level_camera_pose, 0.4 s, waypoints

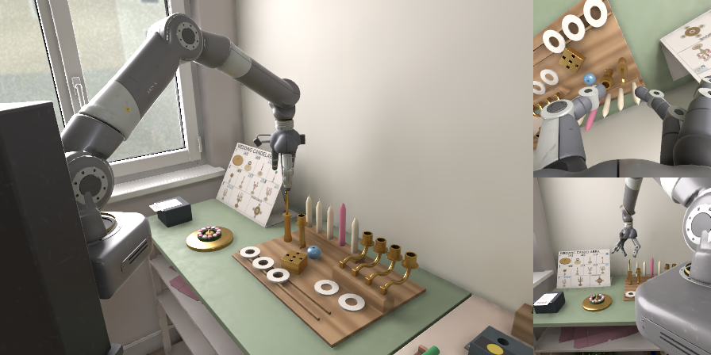R 47 404 1138, 0 100 0, -5 0 100, 47, tips 0 -39 176, 30 121 160, 0 32 177, -30 123 158. Base. Camera 1405, -2 33 95, 100 5 0
R512601535500600500495500600047t500500500i500500500m500500500r500500500 B500500500

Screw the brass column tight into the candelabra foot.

R511631535500600500495500600051t500501500i500504496m500504501r500502498
